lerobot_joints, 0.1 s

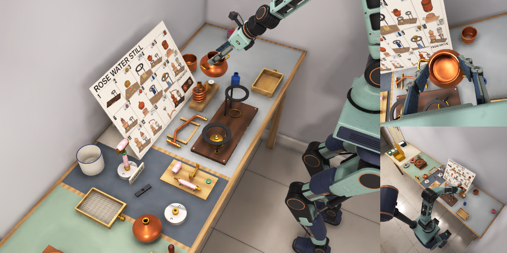R joints -4 20 -1 120 61 1 120, 617 37 237, 64 5 -77, 5 -100 -2, 75. Torso joints 342. Base. Camera 108 1176 1167, 33 -59 -74, -88 -48 -1
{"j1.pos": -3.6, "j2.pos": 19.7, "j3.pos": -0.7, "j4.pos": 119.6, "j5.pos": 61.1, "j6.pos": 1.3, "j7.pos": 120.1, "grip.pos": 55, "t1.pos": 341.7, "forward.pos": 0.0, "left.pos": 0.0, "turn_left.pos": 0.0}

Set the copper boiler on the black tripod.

{"j1.pos": -9.4, "j2.pos": 16.6, "j3.pos": 0.3, "j4.pos": 122.9, "j5.pos": 63.0, "j6.pos": -2.4, "j7.pos": 121.5, "grip.pos": 48, "t1.pos": 341.7, "forward.pos": 0.0, "left.pos": 0.0, "turn_left.pos": 0.0}
